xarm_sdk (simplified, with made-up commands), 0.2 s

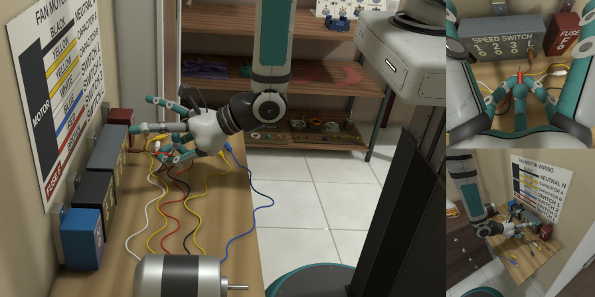R 580 89 62, 83 -7 -56, -50 -55 -67, 85, tips 0 -119 127, 112 -36 129, 7 10 145, 12 -17 93, -13 -4 144. Base. Camera 492 847 556, -4 -85 -53, -100 1 7
arm.set_servo_cartesian([579.8, 88.8, 62.4, -129.9, -29.4, -72.9])
arm.set_gripper_position(459)
arm.move_thumb(0.0, -118.8, 127.3)
arm.move_index(112.2, -36.1, 129.2)
arm.move_middle(7.0, 10.2, 144.8)
arm.move_ring(12.1, -17.0, 92.9)
arm.move_little(-12.7, -3.7, 144.5)
base.move(0.0, 0.0, 0.0)

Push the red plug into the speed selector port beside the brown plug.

arm.set_servo_cartesian([587.5, 92.7, 60.4, -130.0, -29.4, -66.8])
arm.set_gripper_position(439)
arm.move_thumb(0.0, -118.9, 127.1)
arm.move_index(112.2, -36.0, 129.2)
arm.move_middle(2.1, 6.3, 141.1)
arm.move_ring(12.0, -16.9, 93.0)
arm.move_little(-8.1, -1.7, 141.5)
base.move(0.1, 0.0, 0.0)
